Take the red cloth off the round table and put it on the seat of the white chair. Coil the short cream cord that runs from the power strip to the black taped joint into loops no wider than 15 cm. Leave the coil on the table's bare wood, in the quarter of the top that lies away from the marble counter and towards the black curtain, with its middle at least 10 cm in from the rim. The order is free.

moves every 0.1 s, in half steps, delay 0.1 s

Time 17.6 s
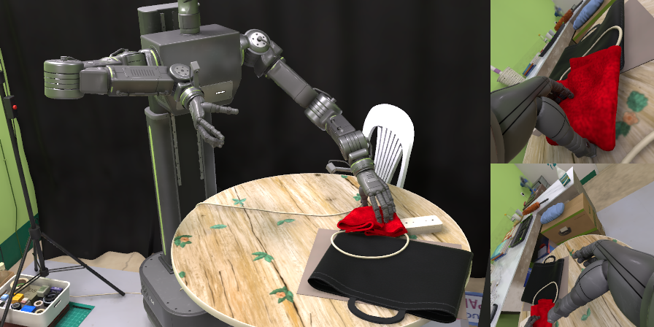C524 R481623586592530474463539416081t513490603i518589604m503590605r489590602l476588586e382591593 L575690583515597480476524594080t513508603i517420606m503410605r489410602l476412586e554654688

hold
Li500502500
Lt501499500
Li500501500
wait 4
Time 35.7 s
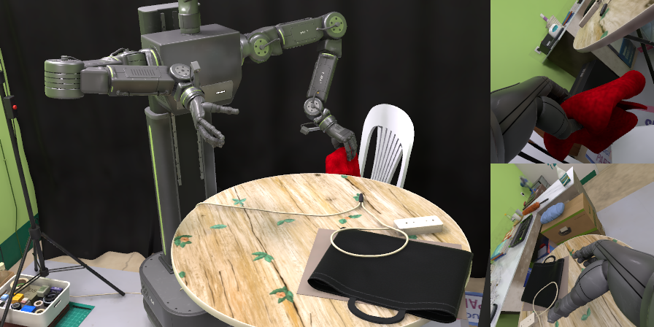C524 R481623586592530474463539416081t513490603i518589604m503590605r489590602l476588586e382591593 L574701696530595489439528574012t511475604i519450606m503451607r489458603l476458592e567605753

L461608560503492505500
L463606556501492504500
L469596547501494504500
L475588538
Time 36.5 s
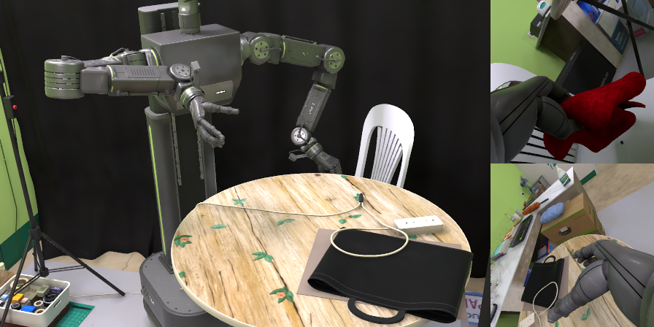C524 R481623586592530474463539416081t513490603i518589604m503590605r489590602l476588586e382591593 L565733710527596492434525571012t511475604i519450606m503451607r489458603l476458592e564631751

L489576514
L492576513
L492576513
L492574513
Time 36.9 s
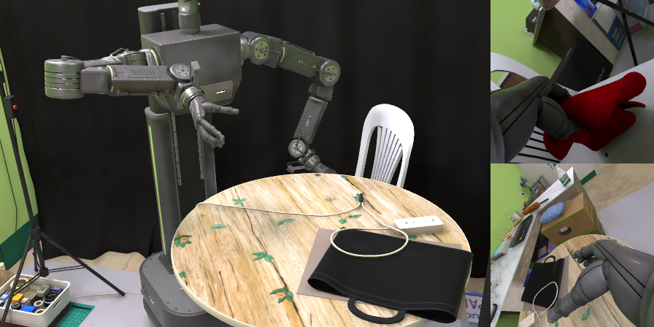C524 R481623586592530474463539416081t513490603i518589604m503590605r489590602l476588586e382591593 L564746713527596492433525570012t511475604i519450606m503451607r489458603l476458592e559642749

L492566511
L494554509
L495534505
L497516504
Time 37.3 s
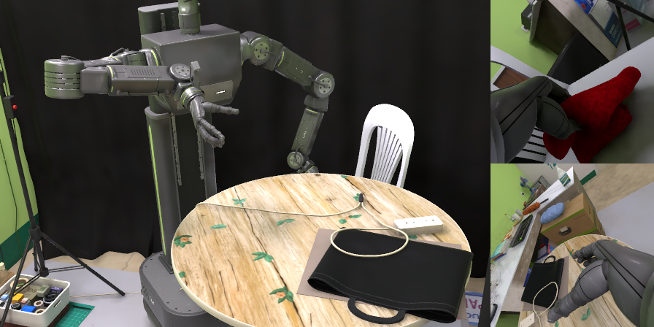C524 R481623586592530474463539416081t513490603i518589604m503590605r489590602l476588586e382591593 L563756714527596492433525570012t511475604i519450606m503451607r489458603l476458592e555650747

hold
L500500502
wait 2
Lt506463482i498521491m501513493r500502498l499498500
Lt503486497i499501499m500495499r499486502l496486502
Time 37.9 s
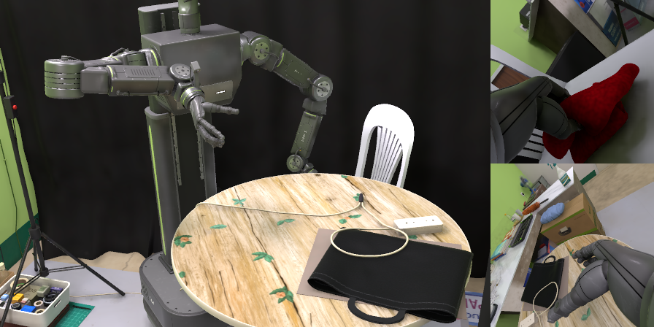C524 R481623586592530474463539416081t513490603i518589604m503590605r489590602l476588586e382591593 L563758715527596492433524570012t511475604i519450606m503451607r489458603l476458592e554651747

Lt502516501i500478500m500476499r499470501l498470500
Lt502527500i500473499m501473498r500470500l502465496
Lt502530499i500474497m501477497r502480498l503477496
Lt501518498i500486498r501488498l502489496
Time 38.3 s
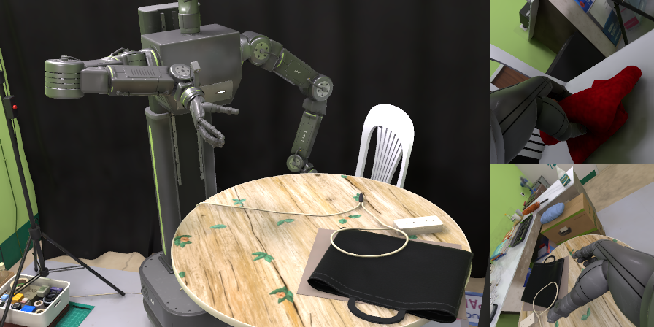C524 R481623586592530474463539416081t513490603i518589604m503590605r489590602l476588586e382591593 L563758715527596493433524570055t512494605i518426606m503426606r488428604l475424592e554650747

Lt501505499i500496499m500496499r501493499l501497498
Lt500499500i500501500
Lt500498501i500502501
hold
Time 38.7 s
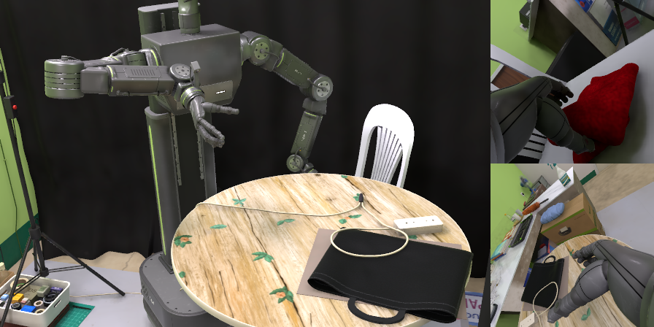C524 R481623586592530474463539416081t513490603i518589604m503590605r489590602l476588586e382591593 L563758715527596493433524570072t513503604i518419605m503419605r490419603l477421590e554650747

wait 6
L496490501
L491474502
L487452504
L483430503
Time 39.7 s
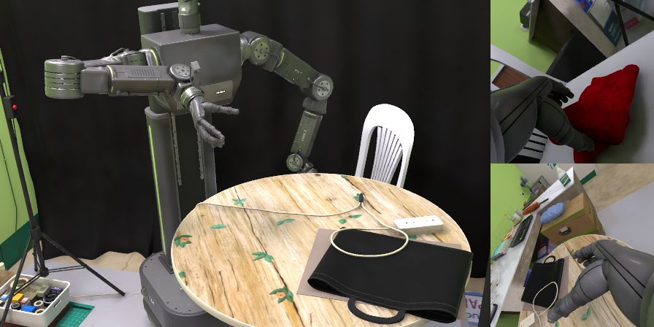C524 R481623586592530474463539416081t513490603i518589604m503590605r489590602l476588586e382591593 L562755715527596493433524570071t513503605i518419606m503419605r490419603l477421590e556648748

L484412501
L488400498
L498388487
L513378476
